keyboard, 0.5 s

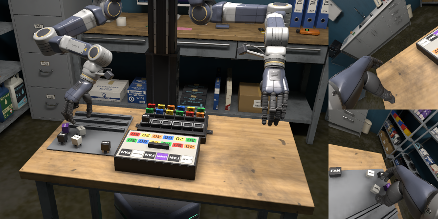R -307 598 1084, 1 100 0, -77 0 -64, 48, tips 15 15 124, 24 78 125, 6 79 125, -10 40 65, -22 39 59. L 318 495 935, -1 100 1, 17 0 99, 96, tips 15 12 123, 21 -106 124, 4 -106 125, -13 -107 122, -28 -104 102. Base. Camera 1566, 0 46 89, 100 0 0

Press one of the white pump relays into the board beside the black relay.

R> a4 f11 s1 e2 x1
